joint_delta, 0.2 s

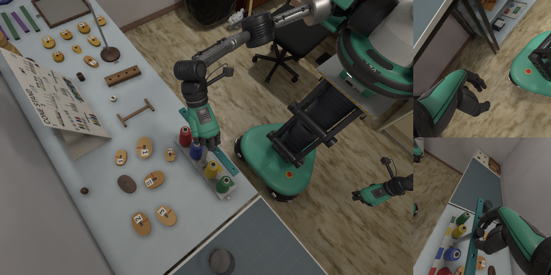R joints 72 23 -42 52 81 -87 -57, 616 -154 1059, 0 1 -100, 24 97 0, 32, tips 15 23 124, 24 71 126, 6 70 125, -10 40 66, -22 39 60. L joints -36 93 -41 119 164 23 -87, 118 364 716, -33 8 -94, -91 24 33, 30, tips 15 -24 124, 24 -69 125, 7 -69 126, -10 -40 66, -22 -39 59. Torso joints 330. Base. Camera 835 40 1698, -31 -28 -91, -78 62 7

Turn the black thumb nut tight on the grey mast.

R500500498502496502512494t500504500i499495500m500497501r500500500l500500500 L500500500500500500500501t500500500i500500500m500500500r500500500l500500500 B500500500
